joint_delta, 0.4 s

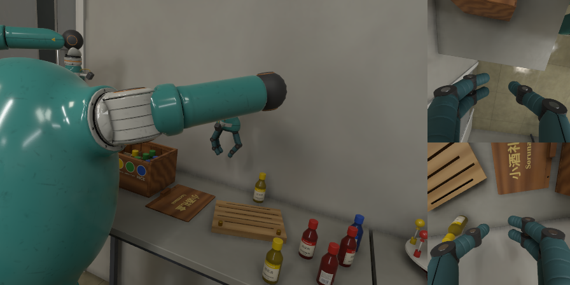R joints 100 65 -88 88 100 -75 -42, 548 -247 183, 11 3 -99, 8 100 4, 27, tips 0 -23 145, 12 22 146, -12 22 146. L joints 92 92 -66 114 -72 94 -128, 393 331 271, 0 -1 -100, -99 -12 0, 28, tips 0 23 145, 12 -22 147, -12 -22 146. Torso joints 477. Base. Camera -456 -618 541, 88 37 -29, 42 -90 12

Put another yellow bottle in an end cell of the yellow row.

R466521508359510501300499t500500500i500500500m500500500 L499499499500500499500501t500499500i500500500m500501500
